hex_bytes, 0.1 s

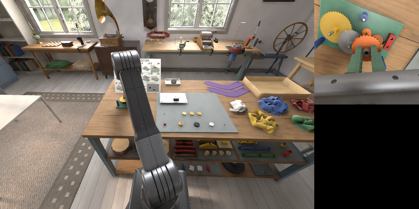R -189 550 799, 0 100 0, 92 0 40, 15. Base. Head 3 41. Camera 679, 0 66 75, 100 0 0

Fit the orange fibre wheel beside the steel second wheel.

800800884800800800FFF800800800800800
